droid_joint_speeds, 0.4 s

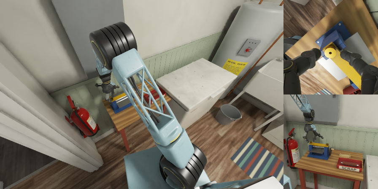R joints -30 41 -10 97 10 42 39, 703 275 166, 0 1 -100, 92 -40 -1, 42, tips 0 -34 176, 30 123 159, 0 32 178, -30 125 157. Torso joints 568. Camera 16 183 917, 64 -18 -75, -27 -96 0

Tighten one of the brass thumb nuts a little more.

[0.00, 0.01, 0.00, 0.00, 0.00, -0.01, 0.00, 0.74, 0.000, 0.005, 0.000, 0.000, 0.000, 0.000, 0.000, -0.006, 0.001, 0.000, 0.000, 0.000, 0.000]
